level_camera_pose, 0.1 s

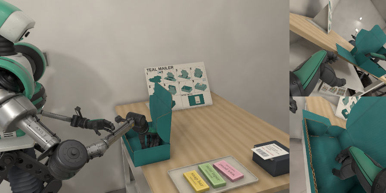R -22 607 958, 0 100 0, 47 0 88, 27, tips 15 26 125, 21 68 125, 4 68 125, -12 68 122, -27 69 109. L -255 635 1191, 57 24 -79, -82 7 -57, 70, tips 15 -4 124, 21 -89 125, 4 -89 125, -12 -90 122, -27 -92 108. Base. Camera 624, -2 35 94, 100 5 0
R495652489500600500547500588027t500500500i500500500m500500500r500500500l500500500 L436659548557524421418507443070t500500500i500500500m500500500r500500500l500500500 B500500500

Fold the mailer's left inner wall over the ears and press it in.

R494655489500600500548500588026i500499500 L437662548562520424423498436070
